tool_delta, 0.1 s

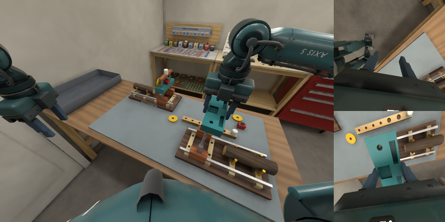R 164 252 271, 0 100 1, 89 0 -46, 60. L -352 271 232, 0 100 0, -9 0 100, 58. Base. Camera 512, 0 67 74, 100 0 0

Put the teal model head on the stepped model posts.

R499500507500500500490 L500500500500500500500 B500500500
